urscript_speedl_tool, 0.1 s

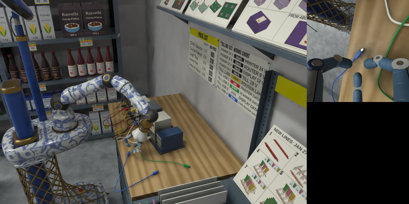R -138 884 1120, -47 88 4, 88 47 -6, 26, tips 0 -21 133, 18 11 132, -19 10 132. Base. Camera 1790, -1 46 89, 100 2 0

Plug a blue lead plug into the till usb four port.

speedl(in_tool([0.000, -0.001, -0.003, 0.00, 0.00, 0.00]), a=5)
rq_move(208)
set_thumb([0.000, 0.000, 0.000])
set_index([0.000, 0.000, 0.000])
set_middle([0.000, 0.000, 0.000])
set_base([0.000, 0.000, 0.00])
